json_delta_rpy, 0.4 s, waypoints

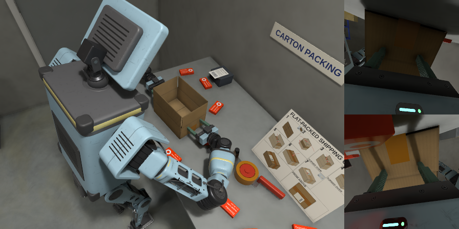R 438 -134 79, 5 98 -18, -100 5 -2, 80. L 456 159 80, -4 -99 -17, 100 -4 0, 80. Base. Camera -176 -626 1066, 43 49 -76, 76 -65 2

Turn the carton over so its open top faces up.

{"right": {"position": {"x": -11.6, "y": -21.7, "z": 5.7}, "rotation": {"roll": 0.1, "pitch": 0.4, "yaw": -4.0}}, "left": {"position": {"x": 7.6, "y": 22.2, "z": -2.8}, "rotation": {"roll": 0.6, "pitch": 0.2, "yaw": -2.7}}, "base": {"forward": 0.1, "left": 0.0, "turn_left": 0.0}}
